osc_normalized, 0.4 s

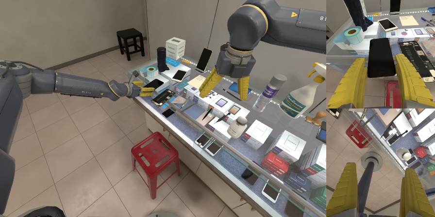R 507 -146 1142, 0 0 -100, 4 -100 0, 110. L 765 203 934, 74 -48 -47, -54 -84 0, 74. Camera 99 11 1485, 68 9 -73, 14 -99 0

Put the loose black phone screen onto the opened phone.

[0.000, 0.000, 0.000, 0.000, 0.000, 0.000, -1.00, -0.047, -0.047, -0.002, 0.000, 0.000, 0.000, -0.27]
